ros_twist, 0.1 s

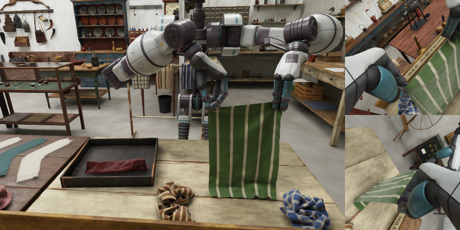R 752 53 1155, 37 0 -93, -25 96 -10, 0, tips 19 50 153, 26 63 155, 6 58 153. L 756 270 1160, 1 -3 -100, -94 35 -2, 0, tips 19 -49 154, 31 -61 154, 6 -61 155. Base. Camera 1499 11 1402, -93 -11 -36, -11 99 -2

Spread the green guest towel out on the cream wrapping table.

right_twist: {linear: {x: -0.089, y: 0.000, z: -0.074}, angular: {x: 0.00, y: 0.00, z: 0.00}}
right_gripper: {position: 0.000}
right_thumb: {thumb_x: 0.000, thumb_y: 0.000, thumb_z: 0.000}
right_index: {index_x: 0.000, index_y: 0.000, index_z: 0.000}
right_middle: {middle_x: 0.000, middle_y: 0.000, middle_z: 0.000}
left_twist: {linear: {x: -0.083, y: -0.003, z: -0.075}, angular: {x: 0.08, y: 0.03, z: -0.07}}
left_gripper: {position: 0.000}
left_thumb: {thumb_x: 0.000, thumb_y: 0.000, thumb_z: 0.000}
left_index: {index_x: 0.000, index_y: 0.000, index_z: 0.000}
left_middle: {middle_x: 0.000, middle_y: 0.000, middle_z: 0.000}
cmd_vel: {linear: {x: 0.000, y: 0.000}, angular: {z: 0.00}}
